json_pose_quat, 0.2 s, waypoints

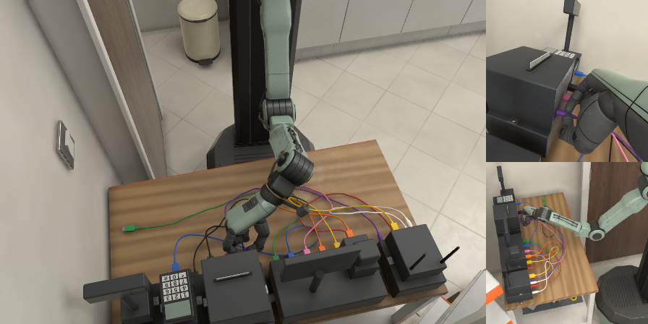R 781 -155 112, 47 -8 -88, 10 -98 14, 0, tips 21 44 129, 24 67 132, 8 54 76, -14 52 67. Base. Camera 1150 -177 1108, -55 4 -84, 9 100 -2
{"arm": {"position": [0.781, -0.155, 0.112], "rotation": [0.058, 0.967, 0.068, 0.238], "gripper": 0.000, "thumb": [0.021, 0.044, 0.129], "index": [0.024, 0.067, 0.132], "middle": [0.008, 0.054, 0.076], "ring": [-0.014, 0.052, 0.067]}, "base": [0.000, 0.000, 0.000]}

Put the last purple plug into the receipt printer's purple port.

{"arm": {"position": [0.786, -0.153, 0.112], "rotation": [0.058, 0.967, 0.071, 0.238], "thumb": [0.025, 0.064, 0.117], "index": [0.029, 0.047, 0.118], "middle": [0.008, 0.053, 0.076]}}
